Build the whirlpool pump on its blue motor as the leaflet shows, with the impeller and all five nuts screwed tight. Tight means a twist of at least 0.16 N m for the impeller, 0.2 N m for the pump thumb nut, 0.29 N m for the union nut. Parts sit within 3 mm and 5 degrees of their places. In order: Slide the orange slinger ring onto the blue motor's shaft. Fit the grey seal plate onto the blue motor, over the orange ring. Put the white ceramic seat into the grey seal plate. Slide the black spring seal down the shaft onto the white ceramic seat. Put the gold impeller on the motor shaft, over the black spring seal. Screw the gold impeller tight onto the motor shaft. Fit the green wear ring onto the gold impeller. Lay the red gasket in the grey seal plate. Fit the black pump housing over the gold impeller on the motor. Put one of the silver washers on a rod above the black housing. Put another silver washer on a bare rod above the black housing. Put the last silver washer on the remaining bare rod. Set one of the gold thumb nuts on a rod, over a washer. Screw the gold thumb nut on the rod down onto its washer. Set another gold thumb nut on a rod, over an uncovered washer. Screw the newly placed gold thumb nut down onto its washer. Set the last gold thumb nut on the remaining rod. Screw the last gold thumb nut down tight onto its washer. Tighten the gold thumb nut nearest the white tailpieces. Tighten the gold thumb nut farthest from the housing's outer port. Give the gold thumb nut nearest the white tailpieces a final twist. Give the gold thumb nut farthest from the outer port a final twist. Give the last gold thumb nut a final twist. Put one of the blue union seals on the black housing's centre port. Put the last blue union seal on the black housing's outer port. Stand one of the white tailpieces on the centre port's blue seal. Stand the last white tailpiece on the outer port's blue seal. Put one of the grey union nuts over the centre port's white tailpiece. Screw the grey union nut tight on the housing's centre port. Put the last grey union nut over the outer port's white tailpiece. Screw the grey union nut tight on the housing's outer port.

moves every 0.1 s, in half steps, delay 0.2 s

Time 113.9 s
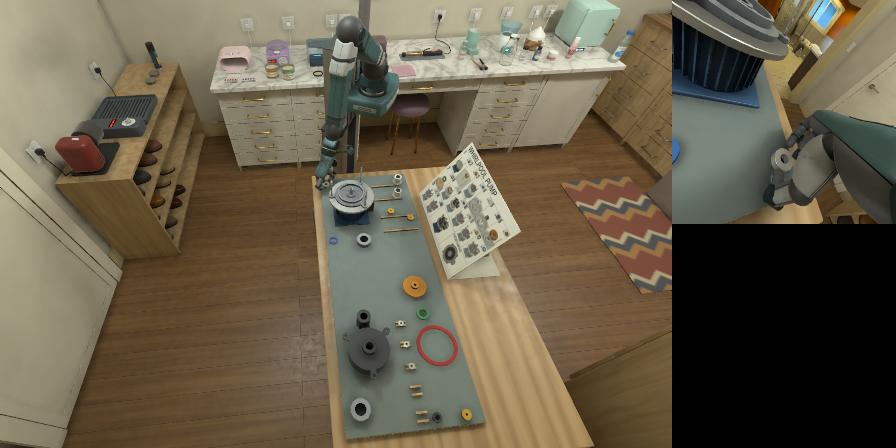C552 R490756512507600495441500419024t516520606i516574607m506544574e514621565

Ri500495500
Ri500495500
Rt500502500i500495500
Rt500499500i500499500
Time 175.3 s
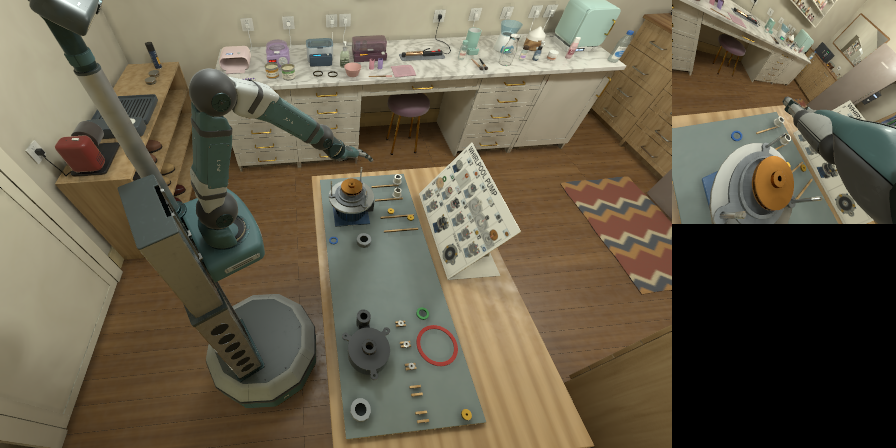C552 R511706480500600500583500556026t563601573i525639601m504646609e434597423

Rt466458497i500443501m503441454
Rt475469493i501472496
Ri500491498
Ri500497499m500499494
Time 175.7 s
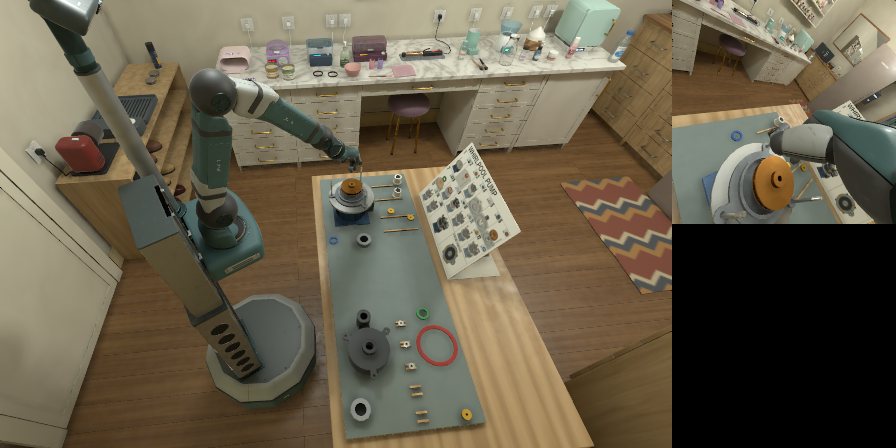C552 R511706480500600500583500556000t537563587i517559628m505547590e434597423

R500502500t497498498m500500494
R500518500
R500536500t498499498i500499500m500500498
R500540500
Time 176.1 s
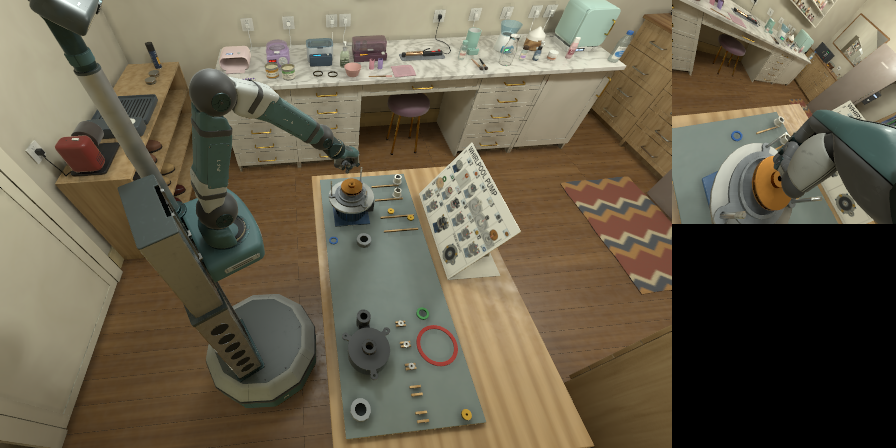C552 R511706480500600500583500556000t523545582i517549625m506544576e434597423

R500534500500500500500
R500520500
hold
hold
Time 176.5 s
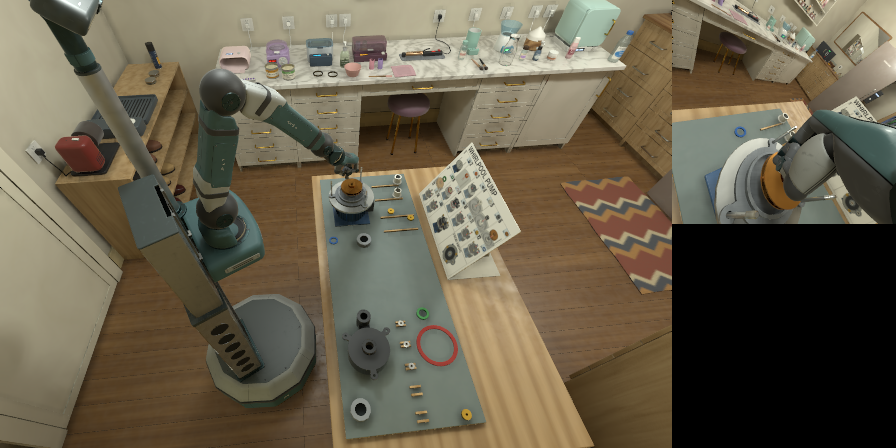C552 R511714480500600500583500556000t522544580i517547624m506544574e439598426

hold
R500500500
R500504500
R500506500
R500506500
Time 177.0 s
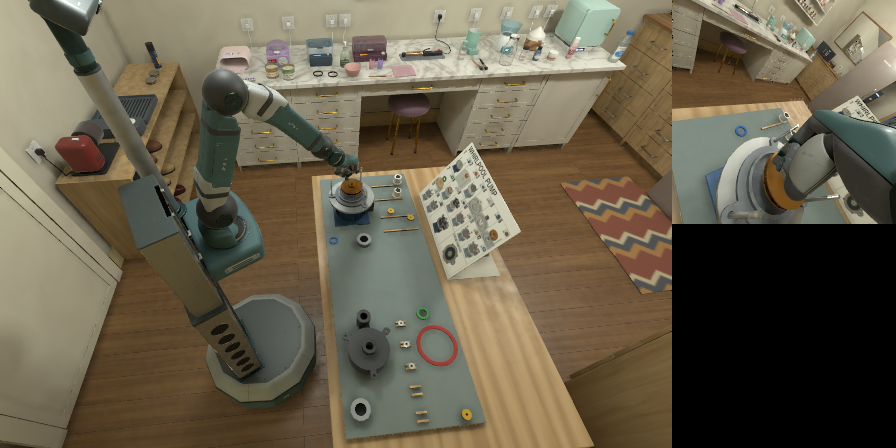C552 R511715480500600500583500556000t521544580i517547624m506544574e439599427

hold
R499506499
Ri500502501
hold
Ri500503501
Ri499503501
hold
R510508502
R531508505499502501500
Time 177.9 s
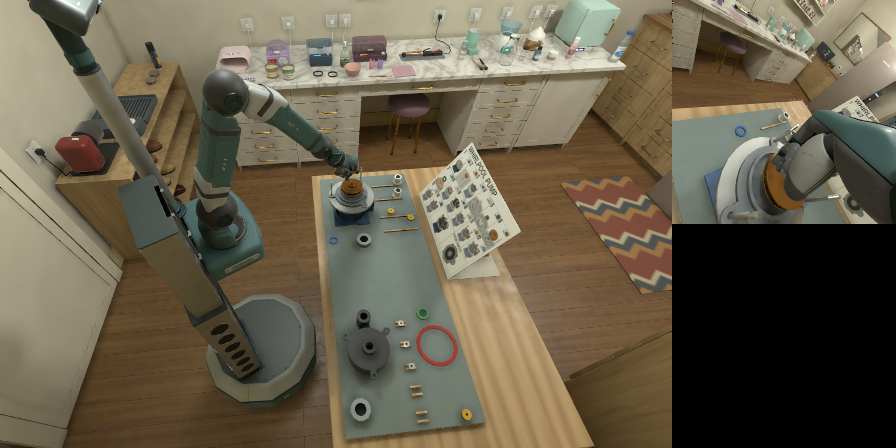C552 R512715480500600500583500556000t521544580i518547624m506544574e440599427

R546508497499506501500
R549508480499508501500i499505502
R538508461499510501500i499506502
R523508450500512500500
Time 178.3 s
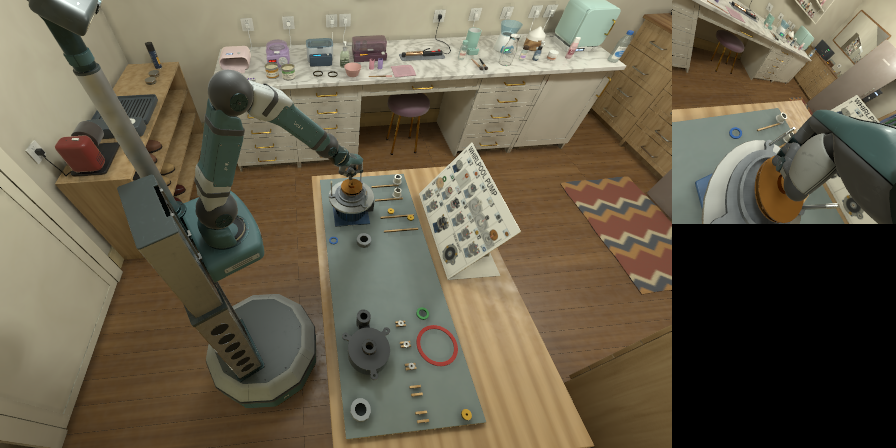C552 R517715481500600500584500554000t521544580i518546624m506544574e443600428

R503508446500510500500
R483510445499508501500
R466510456
R453510472i501494498
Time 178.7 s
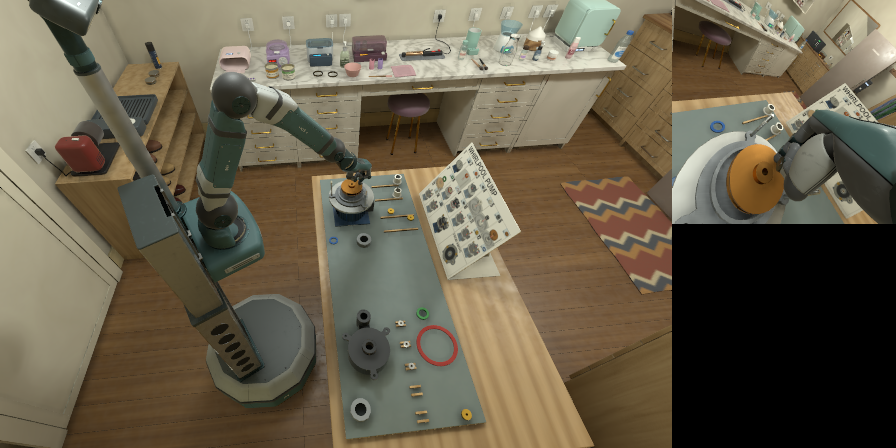C552 R522715473500600500588499548000t521544580i516553626m506544574e444600426

R448510493497494503500i501492498
R448510514497490503500i501491498
R458510532500488503500i501492498
R473508545500488503500i501496499
